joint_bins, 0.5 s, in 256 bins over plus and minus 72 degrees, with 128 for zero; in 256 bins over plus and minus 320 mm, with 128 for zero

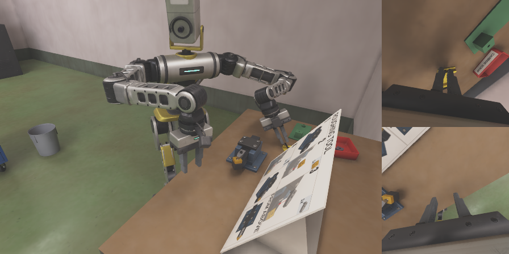R joints 95 26 -86 63 -89 97 -157, 565 -175 114, 0 1 -100, 24 -97 -1, 40. L joints 64 58 -72 123 -137 98 30, 453 285 30, 44 33 -84, 36 79 50, 10. Torso joints 358. Base. Camera 1029 -356 524, -81 31 -49, 36 93 1

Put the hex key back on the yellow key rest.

128 128 128 128 128 128 128 92 149 125 129 144 150 148 139 116 127 128 128 128
